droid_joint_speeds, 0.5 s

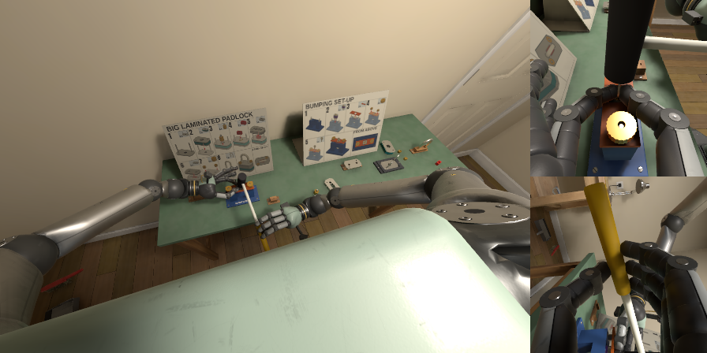R joints 32 57 -91 101 -11 50 25, 276 -56 974, -15 99 1, 4 0 100, 12, tips 0 -16 145, 23 10 145, 0 13 147, -23 17 147. L joints 49 40 -86 82 -24 37 122, 485 -3 952, -7 -95 -31, -100 8 -3, 0, tips 0 8 144, 23 -78 145, 0 -7 146, -23 -78 145. Torso joints 888. Base. Head -16 58. Camera 120 -21 1599, 50 -15 -85, -28 -96 0

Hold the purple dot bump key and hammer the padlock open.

[0.04, 0.20, 0.09, 0.42, 0.03, -0.25, -0.17, 1.00, 0.000, 0.000, 0.000, 0.000, 0.001, -0.001, 0.000, 0.000, 0.000, 0.000, -0.001, 0.000, 0.00, -0.01, 0.00, -0.01, 0.00, 0.01, 0.00, 1.00, 0.000, -0.001, -0.001, 0.000, 0.000, 0.000, 0.000, 0.002, -0.001, 0.000, 0.000, 0.000, -0.001, 0.000, 0.000, 0.000, 0.00, 0.00]
